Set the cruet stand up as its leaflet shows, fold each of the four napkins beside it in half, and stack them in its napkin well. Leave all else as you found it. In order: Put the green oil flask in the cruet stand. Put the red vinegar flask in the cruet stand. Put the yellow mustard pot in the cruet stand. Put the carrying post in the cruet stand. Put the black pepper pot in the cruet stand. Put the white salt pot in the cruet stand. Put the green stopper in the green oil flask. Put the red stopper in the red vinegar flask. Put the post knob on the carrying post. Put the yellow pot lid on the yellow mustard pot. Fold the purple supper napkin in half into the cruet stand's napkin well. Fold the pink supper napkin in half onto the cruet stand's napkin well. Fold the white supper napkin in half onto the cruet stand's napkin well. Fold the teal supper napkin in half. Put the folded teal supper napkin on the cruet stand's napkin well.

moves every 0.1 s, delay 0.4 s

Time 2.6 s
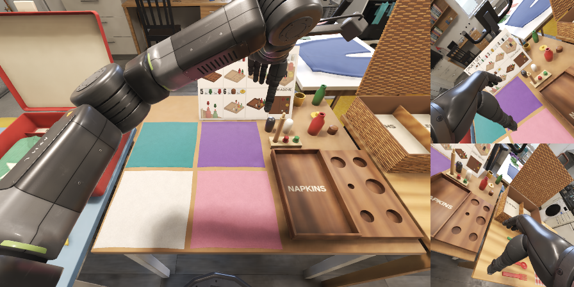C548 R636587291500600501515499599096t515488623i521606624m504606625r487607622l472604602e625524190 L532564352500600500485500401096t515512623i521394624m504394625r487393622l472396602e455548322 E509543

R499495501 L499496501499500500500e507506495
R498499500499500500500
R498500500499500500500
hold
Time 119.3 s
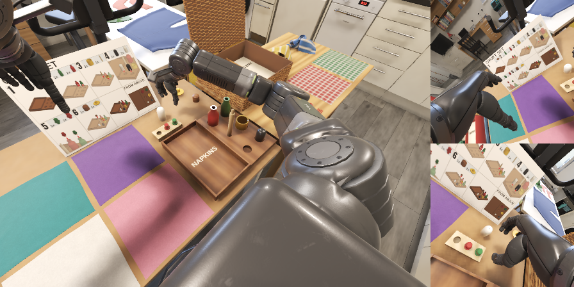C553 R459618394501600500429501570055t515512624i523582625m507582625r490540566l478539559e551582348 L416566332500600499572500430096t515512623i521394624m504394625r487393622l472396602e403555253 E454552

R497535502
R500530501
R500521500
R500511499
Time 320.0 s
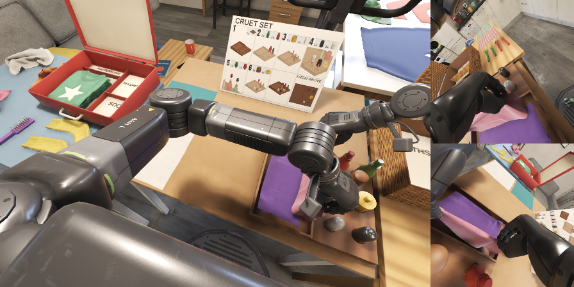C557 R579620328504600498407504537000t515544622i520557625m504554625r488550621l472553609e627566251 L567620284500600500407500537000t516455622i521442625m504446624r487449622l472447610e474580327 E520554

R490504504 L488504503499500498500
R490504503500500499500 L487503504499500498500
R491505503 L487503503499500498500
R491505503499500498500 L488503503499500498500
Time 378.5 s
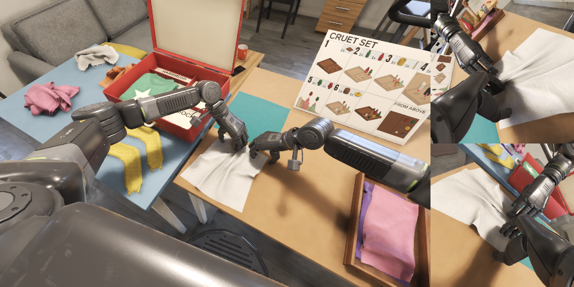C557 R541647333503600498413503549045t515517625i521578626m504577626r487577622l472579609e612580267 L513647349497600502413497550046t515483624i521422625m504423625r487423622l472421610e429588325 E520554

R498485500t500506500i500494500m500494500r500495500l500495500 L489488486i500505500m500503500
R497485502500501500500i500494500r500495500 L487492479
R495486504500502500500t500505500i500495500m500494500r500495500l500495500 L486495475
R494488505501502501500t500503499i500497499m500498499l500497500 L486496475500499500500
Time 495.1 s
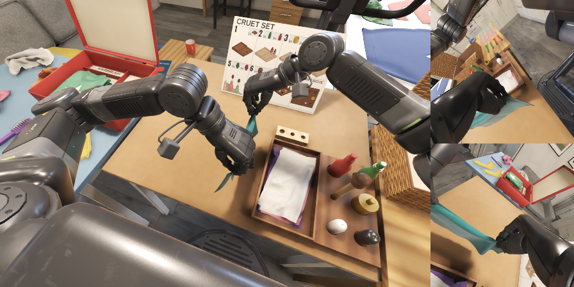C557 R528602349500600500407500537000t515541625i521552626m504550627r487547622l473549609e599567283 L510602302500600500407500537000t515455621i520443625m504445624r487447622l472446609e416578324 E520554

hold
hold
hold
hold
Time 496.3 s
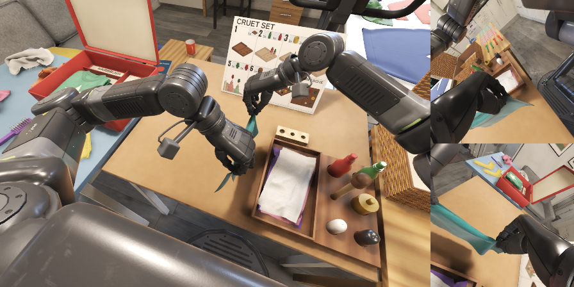C557 R528602349500600500407500537000t515541625i521552626m504550627r487547622l473549609e599567283 L510602302500600500407500537000t515455621i520443625m504445624r487447622l472446609e416578324 E520554

R499512501 L500513500
R497515502 L499516500
R494517502 L499519501
R492517503501500500500 L499520501
R489517504 L498521501
R487516504 L496520502
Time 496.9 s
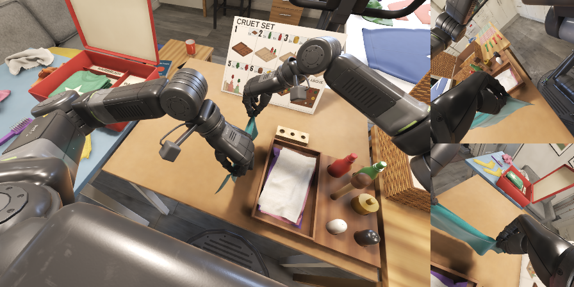C557 R528605349500600500407500537000t515541625i521552626m504550627r487547622l473549609e599568283 L510606302500600500407500537000t515455621i520443625m504445624r487447622l472446609e415579323 E520554

R486514505 L493520502
R486514505 L491519503
R484513505 L489517504
R483512506 L487516504
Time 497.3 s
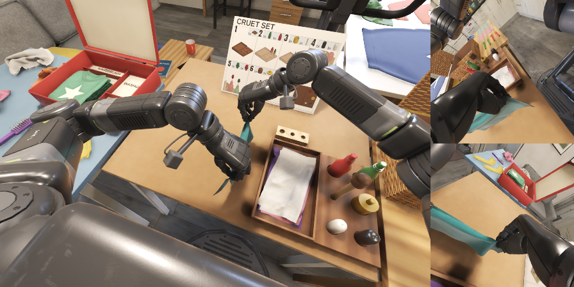C557 R525613351500600500407500537000t515541625i521552626m504550627r487547622l473549609e595572284 L509614303500600500407500537000t515455621i520443625m504445624r487447622l472446609e413583320 E520554

R484511506500500499500 L486514504
R484512505 L485513505
R484512505 L483512505500500499500
R484513505500501499500 L482511505
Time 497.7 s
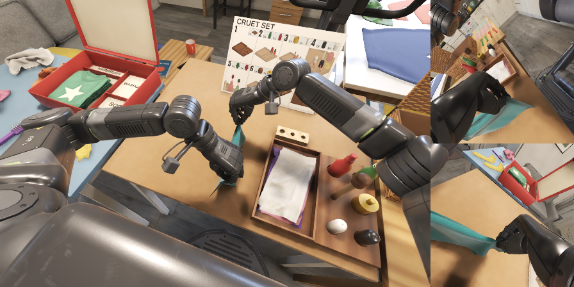C557 R519619354500600500407500537000t515541625i521552626m504550627r487547622l473549609e589575286 L505623304500600500407500537000t515455621i520443625m504445624r487447622l472446609e408585316 E520554

R485513505 L482510506499500499500
R485513505e481500506 L483510506
R485514505e482497506 L482511506500500499500
R486514505501500499500e482495507 L483512505500500499500
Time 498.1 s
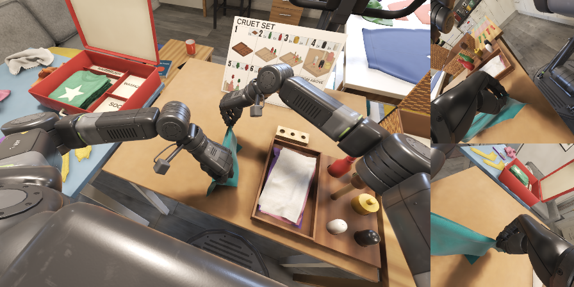C557 R512625356501600499407501537000t515541625i521552626m504550627r487547622l473549609e582577289 L499629307501600500407501537000t515455621i520443625m504445624r487447622l472446609e401583311 E520554

R486515504 L483512505499500498500
R487514505 L483512505
R487515504 L484513506500500499500
R488515504500500500500 L485514505500500499500
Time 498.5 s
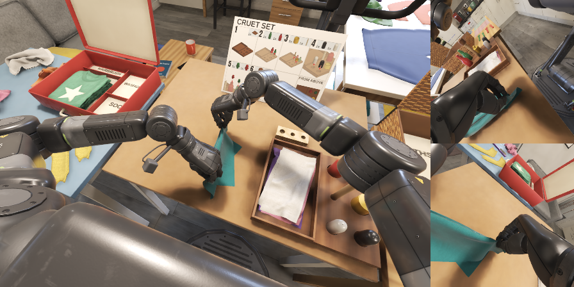C557 R505631359502600499407502537000t515541625i521552626m504550627r487547622l473549609e574577291 L491634310502600499407502537000t515455621i520443625m504445624r487447622l472446609e394580307 E520554

R489515503 L487514504500500499500
R490514503 L488512503500500499500
R492511502 L491510502
R495508501 L494507502500500499500
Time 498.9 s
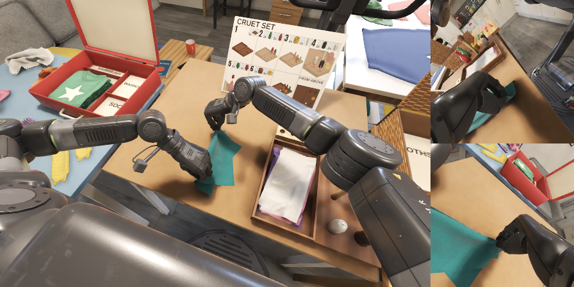C557 R500638362503600499407503537000t515541625i521552626m504550627r487547622l473549609e566578293 L484639312504600498407505537000t515455621i520443625m504445624r487447622l472446609e389577302 E520554

R498503500 L497504501
hold
hold
hold
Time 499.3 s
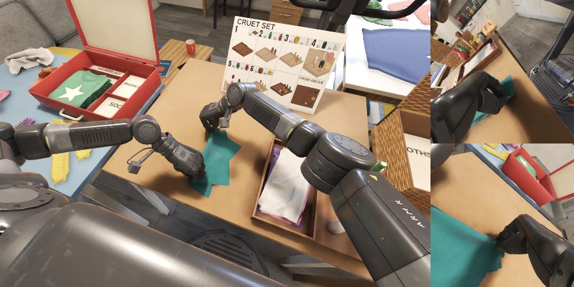C557 R495644363503600499407503537000t515541625i521552626m504550627r487547622l473549609e557580293 L479645314506600498407506537000t515455621i520443625m504445624r487447622l472446609e387576300 E520554

hold
Lt502490496
Rt502517493i499491496m500496496r500503500l499502500 Lt501495498i500507497m500501500r500498500l500498500
Rt501504497i500499498m500503498r500508500l500504500 Lt501504501i500501499m500498501r500495500l500494500
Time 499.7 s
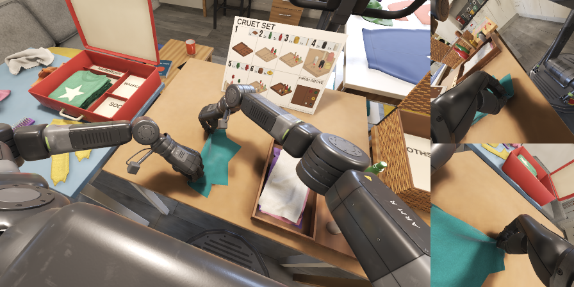C557 R494645363503600499407503537000t515541625i521552626m504550627r487547622l473549609e556581293 L478646315507600498407507537000t515455621i520443625m504445624r487447622l472446609e387576299 E520554

Rt500495499i500507500m500508499r500511500l499512501 Lt500511503i501497500m500495501r500493500
Rt500493499i500505499m500508499l500510500 Lt500512503m500495501r500494500l500494500
Rt501493500i500505499r500505500 Lt500510503i500496501m500497501l500496500
R500499499t500496500i500502499m500502500 Lt500504501i500499501
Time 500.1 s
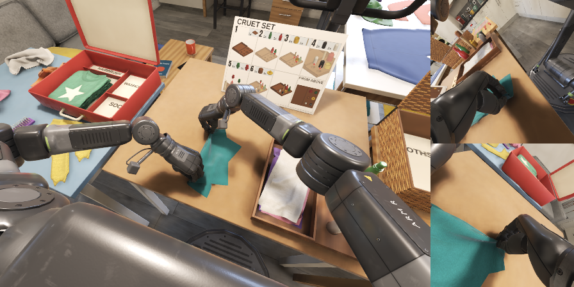C557 R494645363503600499407503537000t515541625i521553626m504550626r487548622l472550609e556581293 L478646315507600498407507537000t515455621i521443625m504444624r487446622l472445609e387576299 E520554

Rt500499500i500501500
Rt500498501i500503501m500503501r500504500l500503500 L501498499t500502500i500498500m500497500r500497500l500497500
Rm500503500 Li500497500
R501498499t500498500i500502500
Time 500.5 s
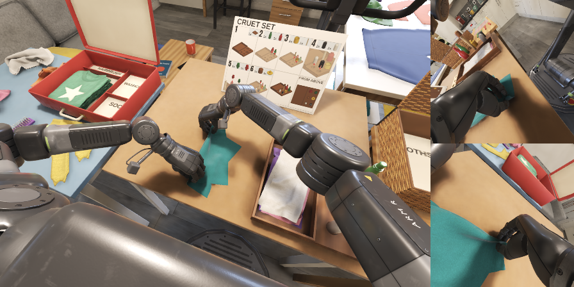C557 R495645363503600499407503537008t515535624i521558625m504559625r487558622l472560609e556581293 L478646315507600498407507537013t515467624i521440625m504440625r487440622l472438609e387576299 E520554

hold
Rt500498500i500501500m500502500r500502500l500502500 Lt500502500i500498500m500498500r500498500l500498500
Rt500497500i500503500m500503500r500503500l500503500 Lt500503500i500497500m500497500r500496500l500496500
Rt500497500 Lt500503500
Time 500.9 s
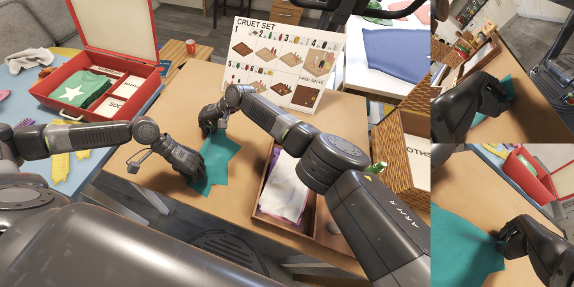C557 R494645364503600499407503537013t515533625i521561625m504561625r487562622l472563609e555581293 L478646315507600498407507537017t515469624i521438626m504437625r487437622l472435610e387576299 E520554

hold
R500498499t500497500i500502500m500502500r500502500l500503500 Lt500502500i500498500m500499500
R500495499t500497500i500503500m500503500r500502500 L500496499t500504500i500497500m500497500r500497500l500497500
R500491498r500503500l500503500 L500494498
R501488498t500496500i500504500m500504500r500504500l500504500 L501491499
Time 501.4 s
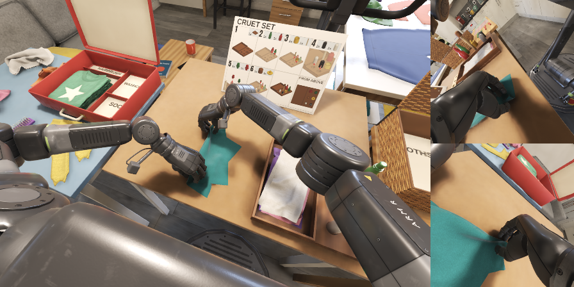C557 R494645364503600499407503537019t515530624i521564625m504564625r487565622l472566609e555581293 L478646315507600498407507537023t515472625i521434626m504434625r487433622l472431610e387576299 E520554

R502486498 L501490499
R505488496499500499500 L502490500
R509492493498501498500 L504491500500500502500
R512498490498501497500 L507493500503501506500
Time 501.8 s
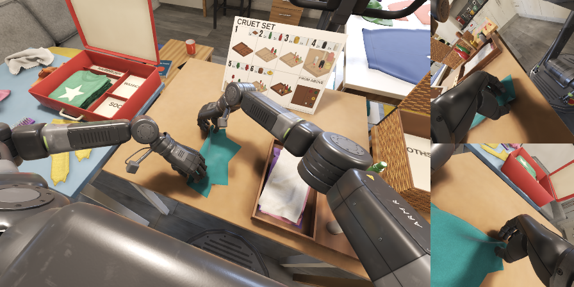C557 R494642363503600499407503537026t515527624i521567625m504568625r487568622l472570609e557580293 L478644315507600498407507537030t515476625i521431626m504431625r487430622l472428609e386575299 E520554

R514502488497501496500e515497500 L510496500505501510500
R514504487497502496500e514497500 L512499501506501513500
R514503488497502496500 L513501501507501513500
R514503489497502496500 L513501502507501512500
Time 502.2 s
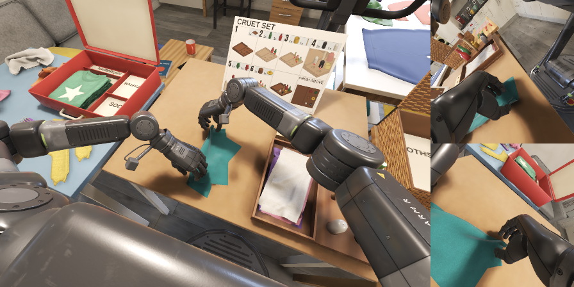C557 R497639362505600497408506538030t515524624i521569625m504570625r487570622l472572609e560579293 L479641315505600498407505537030t515476625i521431626m504431625r487430622l472428609e387575300 E520554

R512502489498501497500 L511502501505501511500
R510502491498501497500 L509501501504501509500
R507501493 L507500500504501506500
R504500496 L503499499502500503500
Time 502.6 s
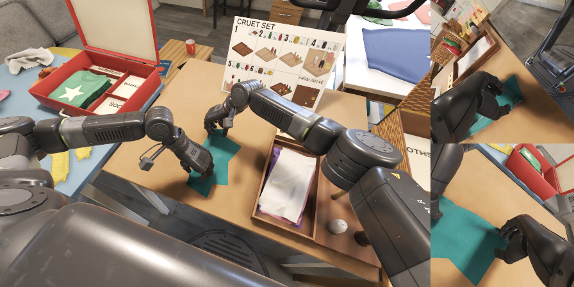C557 R502641357511599493409513540030t515524624i521569625m504570625r487570622l472572609e567578293 L483641316487599507409485538030t515476625i521431626m504431625r487430622l472428609e393580306 E520554

L501499499501500501500
hold
L501499499
hold
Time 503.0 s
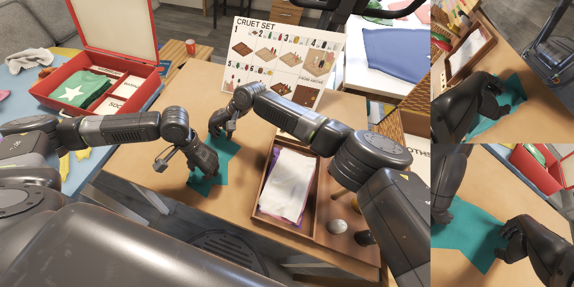C557 R506642354514599491410517541030t515524624i521569625m504570625r487570622l472572609e570578292 L486642317476596513412473538030t515476625i521431626m504431625r487430622l472428609e401584311 E520554

hold
hold
hold
L501498499
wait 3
R500500499 L500501499
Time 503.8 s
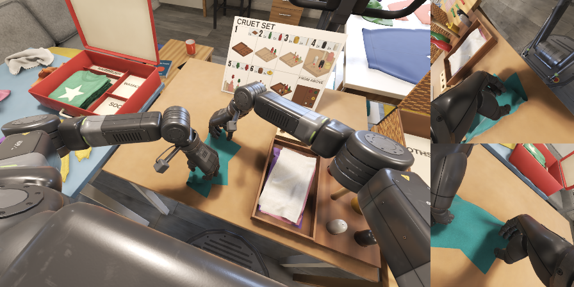C557 R506642354514599491410517540030t515524624i521569625m504570625r487570622l472572609e571578292 L486642317476596513412473538030t515476625i521431626m504431625r487430622l472428609e402584311 E520554

R500503499500500499500 L500504499
R501506498 L500507498
R501508498 L501508498
R501507499 L501508499
R500504499 L500505499
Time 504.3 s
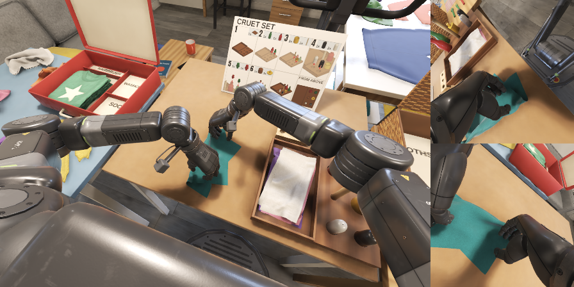C557 R506643354514599491410517540030t515524624i521569625m504570625r487570622l472572609e571578292 L486642317476596513412473538030t515476625i521431626m504431625r487430622l472428609e402584312 E520554

R501502499 L500502499
hold
hold
hold
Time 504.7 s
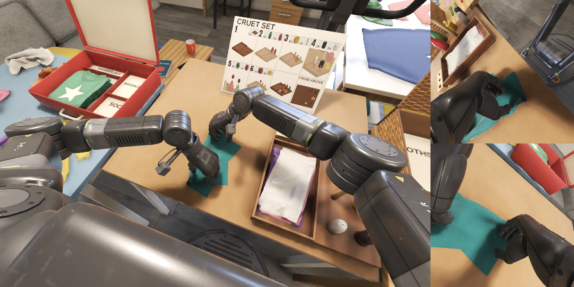C557 R506646354515598491410518540030t515524624i521569625m504570625r487570622l472572609e570579292 L486646317476596513412473538030t515476625i521431626m504431625r487430622l472428609e402586311 E520554

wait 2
R500500499 L500500499
hold
R501500498500501500500 L500501499
R503500496500502500500 L499501499500501501500
R504500495500502500500 L497500499500503501500
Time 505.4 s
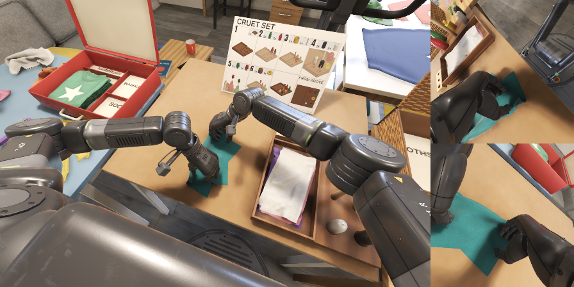C557 R506647354515598491410518540030t515524624i521569625m504570625r487570622l472572609e569580291 L486646317476596513412473538030t515476625i521431626m504431625r487430622l472428609e402586311 E520554

R505500494500503500500 L496500499500504501500i500499500
R505500494500504500500 L495500498500504500500
R506499493500504500500 L495499498500504500500
R507499492500505500500i500500501m501500501 L494499498500505500500i500499500
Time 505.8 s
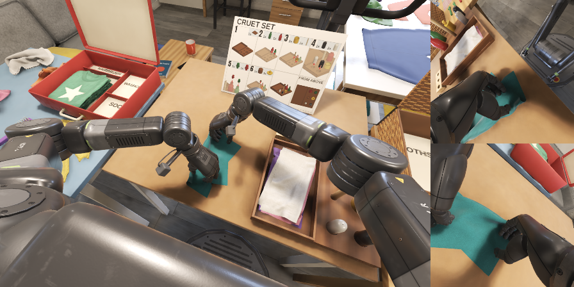C557 R507647353515598490411518542030t515524624i521569625m504569625r487570622l472572609e570580291 L486646317476596513412473539030t515476625i521431625m504431625r487430622l472428609e402586311 E520554

R506499491500505500500 L495499498500505500500
R506499491500505500500 L495499498500505501500
R506499491499505500500 L495499498500505501500
R506499491499505500500i499499500 L495499499501504500500
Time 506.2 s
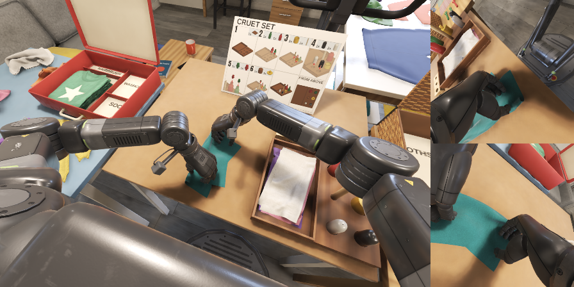C557 R509647351514598490413517547030t515524624i521570625m504570625r487570622l472572609e574580290 L484646317477596515414473544030t515476625i521431625m504431625r487430622l472428609e401585310 E520554

R505499491500504500500 L495499499501504500500
R504499491500504500500i500499499m499499499 L495500499500505500500
R504499491500505500500 L495500499500505500500
R504499491500505500500 L495500499500504500500
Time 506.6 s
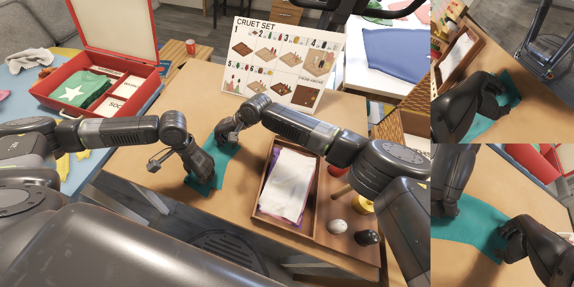C557 R511646348513598488417517553030t515524624i521570626m505570626r487570622l472572609e580581289 L481646316478596516418472550031t515476625i521430625m504431625r487430622l472428609e400584310 E520554

R503499492500504500500m500501500 L495500499500504500500
R503500493500503500500i500501500 L495500500500504501500
R503500494500503500500 L497499500500503501500i501500500
L498499499
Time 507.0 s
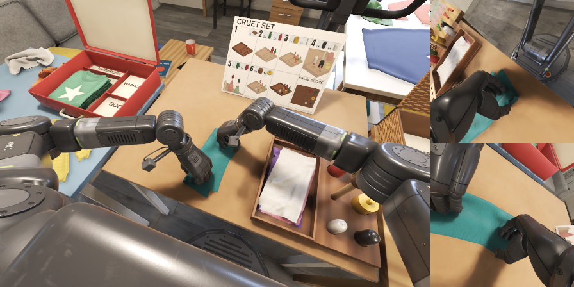C557 R513647344512598487421517559029t515524624i521569625m504569625r487570622l472572609e584581287 L479646317479596518421473555031t515476625i521431625m504431625r487430622l472428609e398582309 E520554

hold
hold
hold
R501500498 L501499499500501500500
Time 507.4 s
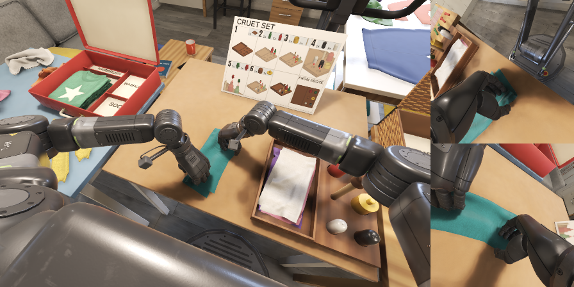C557 R513647342512598487424517562030t515524624i521569625m504570625r487570622l472572609e586581285 L478646317480596519424472559030t515476625i521431625m504431625r487430622l472428609e397582309 E520554

R502500496500501500500m500500501 L500500499500502500500
R502500494500503500500 L498500499500503500500i499499501
R502500492500504500500i500499501 L496500499500504500500
R502500490500505500500 L495500500501505500500
R503500489500505500500 L495500500501506500500
R503500490500505500500i500500499 L495500499500506501500
